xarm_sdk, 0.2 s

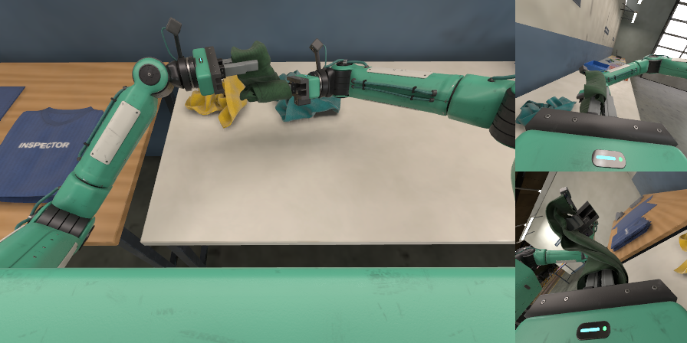R 630 -22 244, -22 97 0, 83 19 -53, 4. L 618 12 331, 24 -97 0, -97 -24 7, 4. Base. Head 0 57. Camera 126 -1 663, 54 0 -84, 0 -100 0
right.set_servo_cartesian([629.7, -21.7, 243.8, -90.0, -58.1, 13.0])
right.set_gripper_position(28)
left.set_servo_cartesian([617.7, 11.7, 330.6, 87.2, -86.0, 16.5])
left.set_gripper_position(31)
base.move(0.0, 0.0, 0.0)
head.move(-0.1, 57.3)

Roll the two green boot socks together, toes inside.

right.set_servo_cartesian([637.0, -20.0, 248.0, -90.1, -57.9, 13.0])
right.set_gripper_position(0)
left.set_servo_cartesian([610.6, 9.8, 325.9, -88.5, -85.8, 192.3])
left.set_gripper_position(0)
